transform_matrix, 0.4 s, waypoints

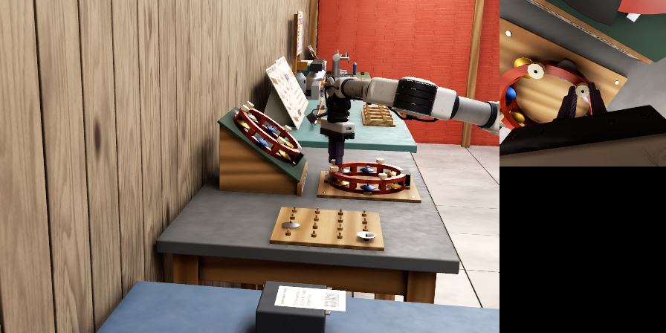R 739 -215 69, 0 -1 -100, 56 -83 1, 23. Base. Camera 844 1645 490, 8 -97 -23, -100 -9 1
matrix: 0.828 0.561 0.004 0.739 0.561 -0.828 -0.006 -0.215 0.000 0.007 -1.000 0.069; gripper: 0.023
base: 0.000 0.000 0.000

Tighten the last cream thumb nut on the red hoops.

matrix: 0.951 -0.309 0.002 0.740 -0.309 -0.951 -0.009 -0.215 0.005 0.008 -1.000 0.068; gripper: 0.000
